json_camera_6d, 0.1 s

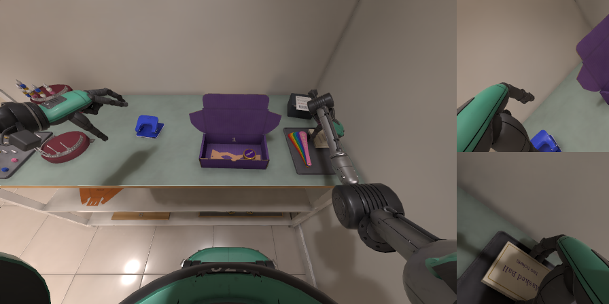R 415 -60 674, 2 58 81, 100 -1 -2, 69, tips 15 4 125, 24 88 125, 6 88 125, -10 41 57, -21 40 52. L -335 -96 443, 24 19 95, -39 92 -8, 96, tips 15 13 123, 23 -101 126, 6 -107 125, -10 -40 66, -22 -39 60. Base. Head 0 46. Camera 1303, 0 -61 -79
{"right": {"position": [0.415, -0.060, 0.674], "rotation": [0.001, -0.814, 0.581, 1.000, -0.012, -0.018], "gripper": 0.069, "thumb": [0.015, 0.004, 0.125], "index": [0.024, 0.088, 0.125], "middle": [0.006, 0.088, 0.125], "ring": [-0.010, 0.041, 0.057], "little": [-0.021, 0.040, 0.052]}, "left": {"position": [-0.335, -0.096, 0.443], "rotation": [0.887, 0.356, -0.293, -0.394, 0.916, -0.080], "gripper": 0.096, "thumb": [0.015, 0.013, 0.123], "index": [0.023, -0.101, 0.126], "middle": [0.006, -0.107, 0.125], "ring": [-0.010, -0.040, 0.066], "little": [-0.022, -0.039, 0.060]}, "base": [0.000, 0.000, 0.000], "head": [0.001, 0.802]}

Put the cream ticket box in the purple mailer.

{"right": {"position": [0.406, -0.076, 0.643], "rotation": [-0.173, -0.802, 0.572, 0.985, -0.149, 0.088], "gripper": 0.054, "thumb": [0.016, 0.018, 0.124], "index": [0.024, 0.081, 0.125], "middle": [0.006, 0.081, 0.124], "ring": [-0.011, 0.041, 0.057], "little": [-0.021, 0.040, 0.052]}, "left": {"position": [-0.336, -0.096, 0.443], "rotation": [0.887, 0.356, -0.293, -0.394, 0.916, -0.079], "gripper": 0.096, "thumb": [0.015, 0.013, 0.123], "index": [0.024, -0.106, 0.124], "middle": [0.006, -0.106, 0.126], "ring": [-0.010, -0.040, 0.066], "little": [-0.021, -0.039, 0.060]}, "base": [0.000, 0.000, 0.000], "head": [0.001, 0.801]}
